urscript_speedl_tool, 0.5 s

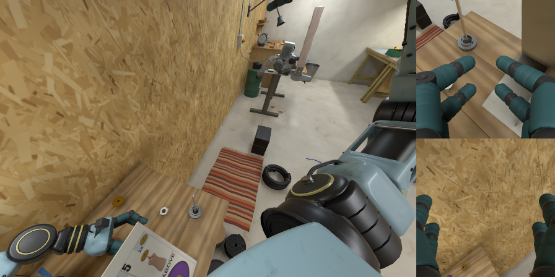R 114 -49 445, -69 26 68, 71 42 56, 112, tips 19 -66 131, 19 66 131, -19 66 131, -19 -66 131. L -210 507 120, 78 57 25, 29 2 -96, 22, tips 19 19 131, 19 -19 131, -19 -19 131, -19 19 131. Base. Camera 664, 0 68 73, 100 0 0

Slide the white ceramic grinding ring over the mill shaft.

speedl(in_tool([0.000, 0.001, 0.001, 0.00, 0.00, 0.00]), a=5) # right
rq_move(0) # right
set_thumb([0.000, 0.000, 0.000]) # right
set_index([0.000, 0.000, 0.000]) # right
set_middle([0.000, 0.000, 0.000]) # right
set_ring([0.000, 0.000, 0.000]) # right
speedl(in_tool([0.000, 0.003, -0.005, 0.00, 0.00, 0.00]), a=5) # left
rq_move(206) # left
set_thumb([0.000, 0.000, 0.000]) # left
set_index([0.000, 0.000, 0.000]) # left
set_middle([0.000, 0.000, 0.000]) # left
set_ring([0.000, 0.000, 0.000]) # left
set_base([0.000, 0.000, 0.000])
